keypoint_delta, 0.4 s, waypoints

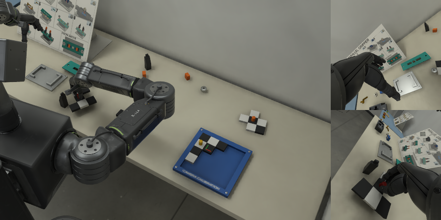R -331 1057 995, 0 100 0, -59 0 81, 6, tips 12 29 104, 21 48 105, 5 48 105, -8 33 49, -18 33 45. L -480 853 1095, 0 100 0, -37 0 -93, 81, tips 13 10 103, 18 -89 104, 3 -90 105, -11 -90 102, -24 -88 86. Base. Camera 1110, 0 75 66, 100 0 0

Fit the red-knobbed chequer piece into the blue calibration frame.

R537473478496500503503500494t502515495i497491496m500492496r500501499l500501499 L500500500500500500500500500 B500500501
